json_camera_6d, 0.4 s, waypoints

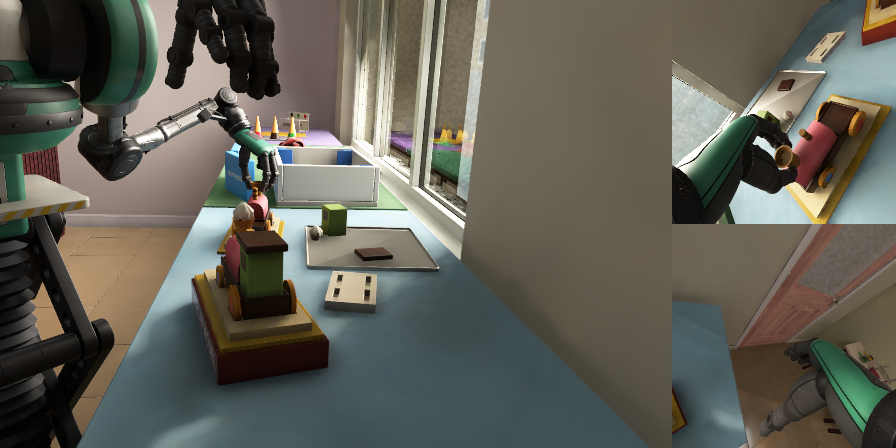R -101 -124 443, -5 96 27, 78 20 -59, 96, tips 15 -12 123, 21 106 124, 4 106 125, -13 107 122, -28 104 102. L -194 -96 1290, -2 97 24, -91 -12 39, 26, tips 16 -26 124, 24 -67 126, 6 -67 126, -10 -42 58, -22 -41 52. Base. Camera 1198, 5 -96 -27
{"right": {"position": [-0.101, -0.124, 0.443], "rotation": [0.624, -0.182, 0.760, 0.780, 0.203, -0.592], "gripper": 0.096, "thumb": [0.015, -0.012, 0.123], "index": [0.021, 0.106, 0.124], "middle": [0.004, 0.106, 0.125], "ring": [-0.013, 0.107, 0.122], "little": [-0.028, 0.104, 0.102]}, "left": {"position": [-0.194, -0.096, 1.290], "rotation": [-0.406, 0.215, -0.888, -0.914, -0.116, 0.390], "gripper": 0.026, "thumb": [0.016, -0.026, 0.124], "index": [0.024, -0.067, 0.126], "middle": [0.006, -0.067, 0.126], "ring": [-0.010, -0.042, 0.058], "little": [-0.022, -0.041, 0.052]}, "base": [0.000, 0.000, 0.000]}

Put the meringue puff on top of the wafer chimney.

{"right": {"position": [-0.101, -0.124, 0.443], "rotation": [0.624, -0.182, 0.760, 0.780, 0.203, -0.592], "gripper": 0.096, "thumb": [0.015, -0.012, 0.123], "index": [0.021, 0.106, 0.124], "middle": [0.004, 0.106, 0.125], "ring": [-0.013, 0.107, 0.122], "little": [-0.028, 0.104, 0.102]}, "left": {"position": [-0.189, -0.113, 1.284], "rotation": [-0.426, 0.216, -0.878, -0.904, -0.122, 0.409], "gripper": 0.045, "thumb": [0.016, -0.016, 0.124], "index": [0.024, -0.077, 0.126], "middle": [0.006, -0.077, 0.126], "ring": [-0.010, -0.041, 0.062], "little": [-0.021, -0.040, 0.056]}, "base": [0.000, 0.000, 0.000]}
